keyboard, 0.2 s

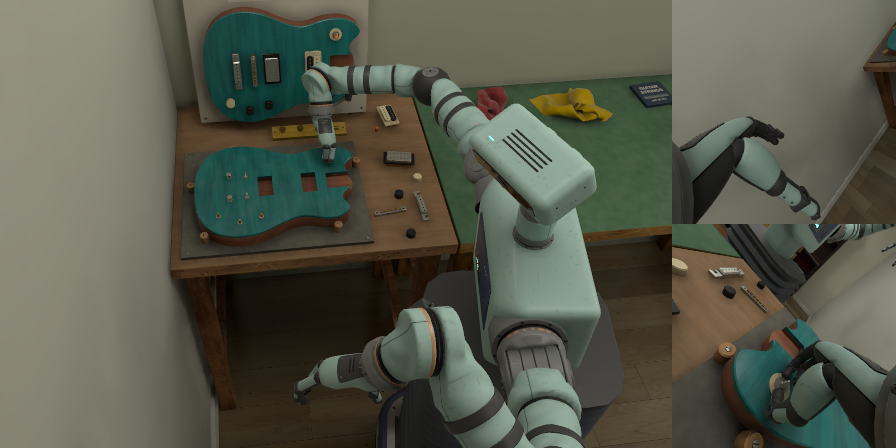R 1 1182 1228, 0 100 0, 12 0 -99, 8, tips 14 23 91, 15 52 91, 6 36 62. L 20 809 382, 0 100 0, 100 0 -6, 81, tips 13 10 103, 18 -89 104, 3 -90 105. Base. Camera 1223, 1 76 65, 100 -2 0

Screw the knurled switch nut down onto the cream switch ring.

R> s1 e1 x1 thumb 1 2 -1 index 0 -2 0
